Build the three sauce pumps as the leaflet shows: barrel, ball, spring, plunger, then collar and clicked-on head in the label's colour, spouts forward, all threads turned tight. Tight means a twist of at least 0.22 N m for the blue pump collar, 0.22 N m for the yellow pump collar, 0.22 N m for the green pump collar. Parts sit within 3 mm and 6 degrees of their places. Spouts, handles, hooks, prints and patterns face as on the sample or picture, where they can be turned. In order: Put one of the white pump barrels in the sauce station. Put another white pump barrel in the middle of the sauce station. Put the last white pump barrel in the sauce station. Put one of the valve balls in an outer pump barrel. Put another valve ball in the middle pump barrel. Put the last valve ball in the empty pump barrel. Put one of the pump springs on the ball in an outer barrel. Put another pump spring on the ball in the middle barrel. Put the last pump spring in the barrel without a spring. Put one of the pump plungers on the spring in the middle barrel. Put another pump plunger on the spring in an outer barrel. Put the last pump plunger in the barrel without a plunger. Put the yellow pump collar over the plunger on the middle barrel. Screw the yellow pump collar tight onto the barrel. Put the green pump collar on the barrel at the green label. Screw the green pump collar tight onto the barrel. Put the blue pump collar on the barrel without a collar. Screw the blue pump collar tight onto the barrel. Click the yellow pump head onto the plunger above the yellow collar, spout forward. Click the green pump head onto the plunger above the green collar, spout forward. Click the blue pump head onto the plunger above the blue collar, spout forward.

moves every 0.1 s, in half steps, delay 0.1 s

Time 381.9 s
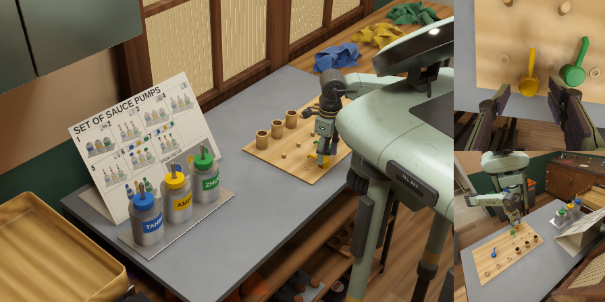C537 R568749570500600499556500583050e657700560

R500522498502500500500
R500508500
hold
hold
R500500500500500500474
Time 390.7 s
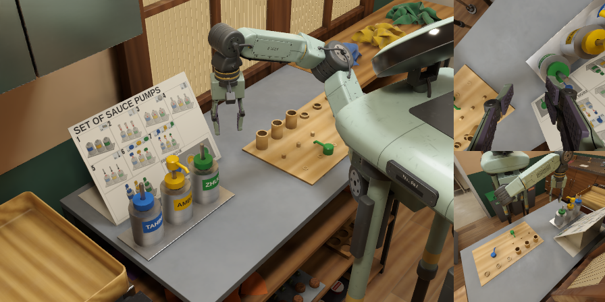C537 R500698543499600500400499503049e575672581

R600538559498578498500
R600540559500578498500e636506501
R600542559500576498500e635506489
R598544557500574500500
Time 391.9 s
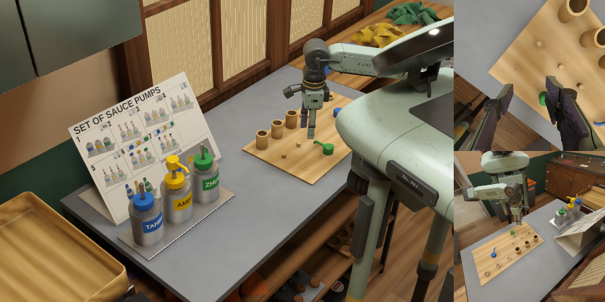C537 R560728579499600500512500599049e648683563

R581562548500572498500
R564560536500560498500e541506453
R541548523502542500500
R517526511502522498500
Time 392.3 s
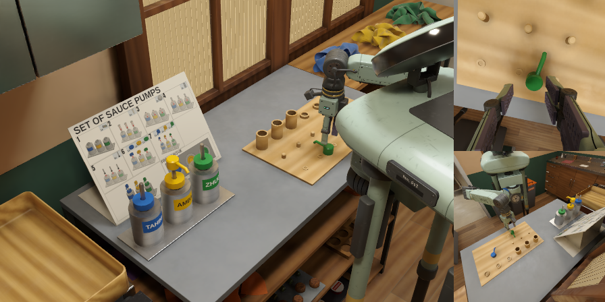C537 R574740587500600500553501585049e658686553

hold
hold
hold
R498522500
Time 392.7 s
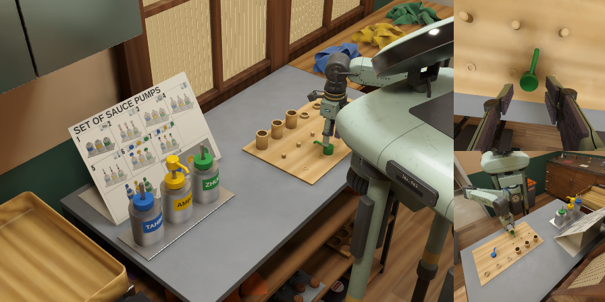C537 R574742587500600500556500583049e658686553

R498544500
R498550500
R500538500
R500522500
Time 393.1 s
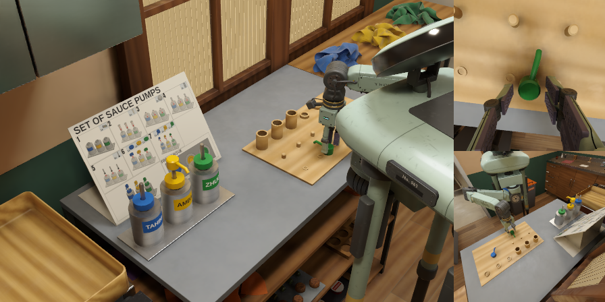C537 R574750587501600500556500583049e658689555

hold
hold
hold
R500500500500500502474
hold
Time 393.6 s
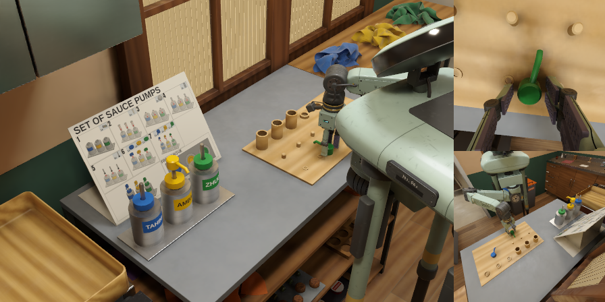C537 R574751587500600500556500583049e658690554

R500500500500500500500
hold
hold
hold
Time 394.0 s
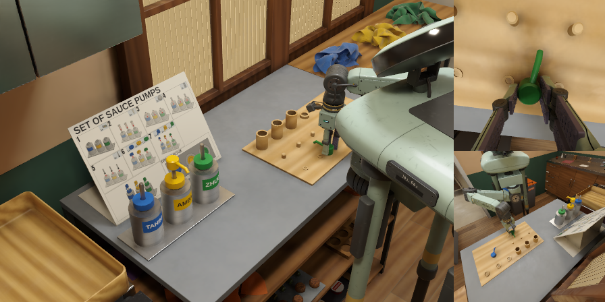C537 R574751587500600500555500583032e658690554

hold
hold
hold
hold
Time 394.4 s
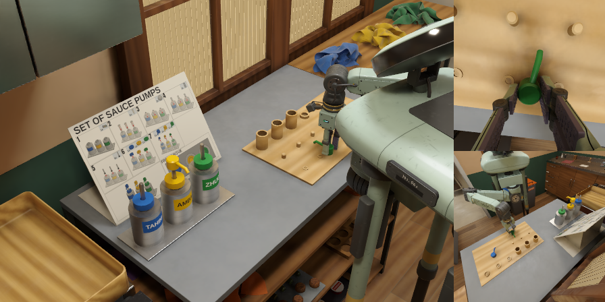C537 R574751587500600500555500583032e658690554

hold
hold
R494476496500498500500
R485452491500492500500
R461434481500474500500
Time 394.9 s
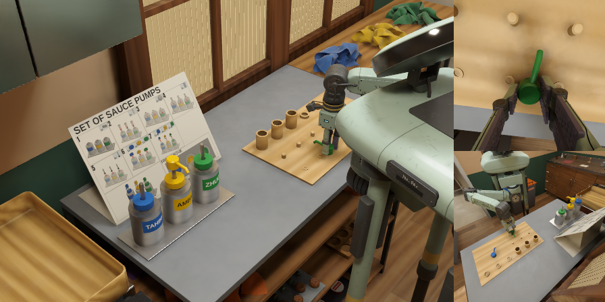C537 R573748587500600500555500584032e657687555

R438430470500456500500
R428436465500440500500
R432450465500432500500
R430456465498428500500
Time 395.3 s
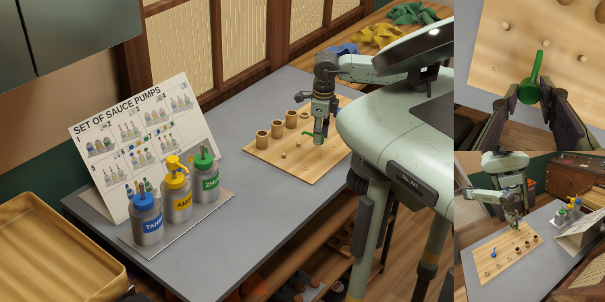C537 R561734581500600501523499597032e648683564

R430460465498430500500
R430462465500430500500
R430464465500430500500
R428466465500428500500
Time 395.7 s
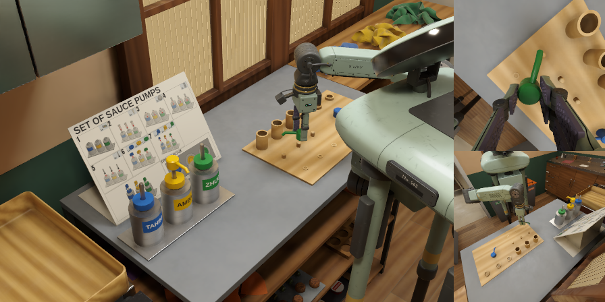C537 R547726573500600501472499596032e633682575

R428468463500428500500
R428468463500428500500
R426468463500428502500
R426470463498428500500
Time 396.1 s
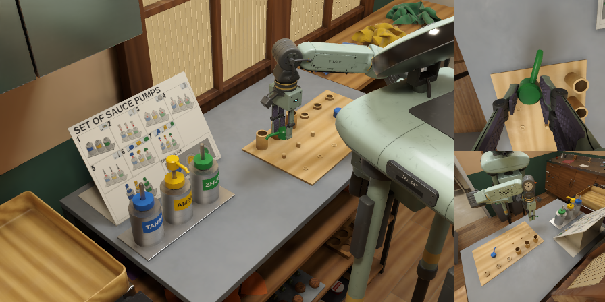C537 R531719566500600501427500569032e614682583

R426472465500428500500
R426472463500428500500
R424472463500428502500
R426474463500430502500
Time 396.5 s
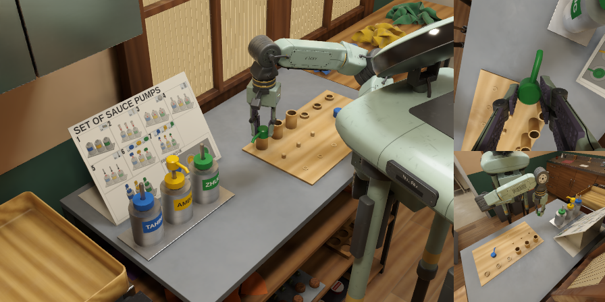C537 R516713558501600500403501523032e593682587

R426474463500430500500
R426476463500430500500
R426478463500428500500e415484480
R426480463500428502500e428472473
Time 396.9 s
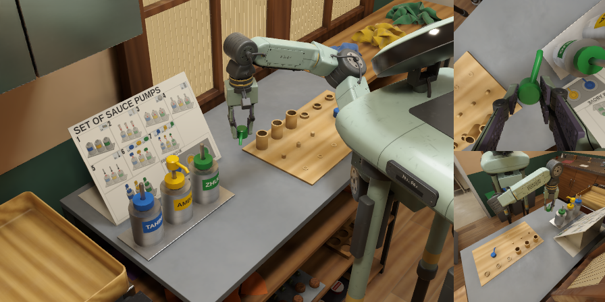C537 R500707550501600500404501472032e573681585

R424478463500428502500e422482471
R424482463500430502500
R426488463500432502500
R440494470502442502500
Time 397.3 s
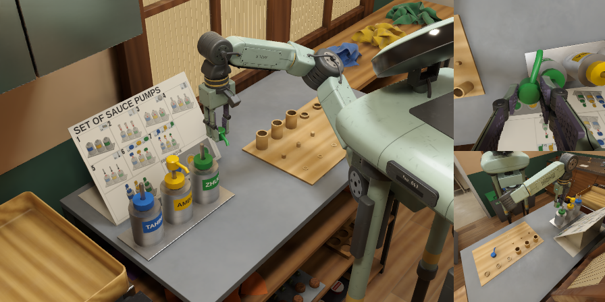C537 R484703542501600500430500428032e555680579

R455500477502456502500
R477504488500476500500
hold
hold
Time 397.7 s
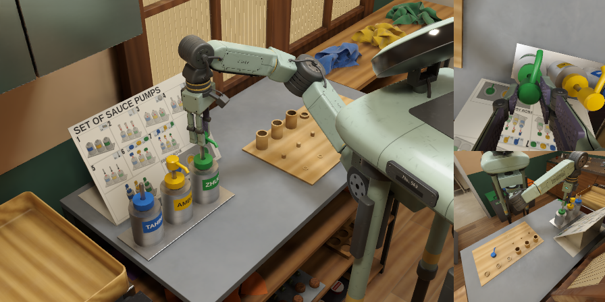C537 R476703538501600500452501412032e548681576

R502498500500500502500
hold
R500500500
R498504500500498500500
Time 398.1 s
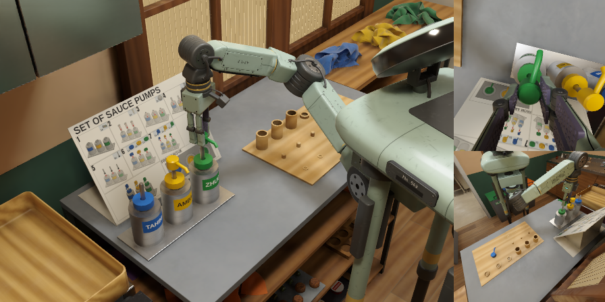C537 R477703538500600500452500412032e549681577

R498510500
R498516500e504500502
R500518500e510492503
R500518500e514490503
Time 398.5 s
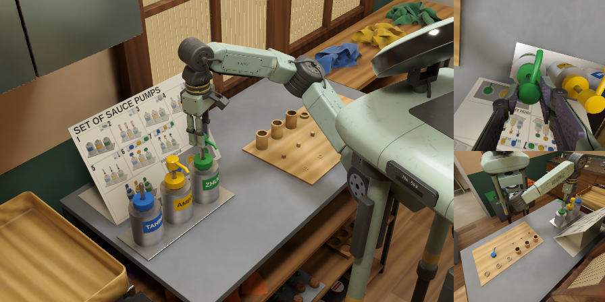C537 R476706538500600500453500412032e549681577

R502522500e514496505
R500526502e510502505
R500528502
R500522502
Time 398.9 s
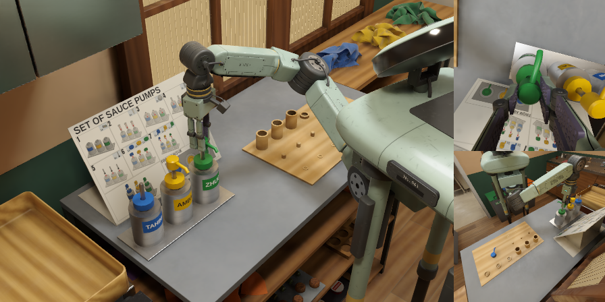C537 R477708538499600500453500412032e551680577

hold
R498522502
hold
R498520502
R500514502
